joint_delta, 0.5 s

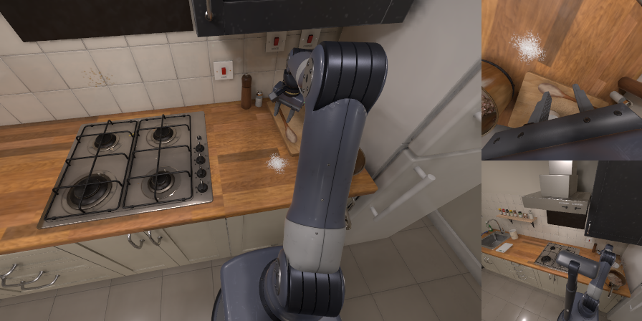R joints 15 41 67 4 65 29, 602 -125 154, 14 3 -99, 70 71 12, 44. Torso joints 566. Base. Head -10 52. Camera 16 140 675, 61 -11 -79, -17 -99 0

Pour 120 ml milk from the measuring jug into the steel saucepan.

R618487466472472715500 B500500500
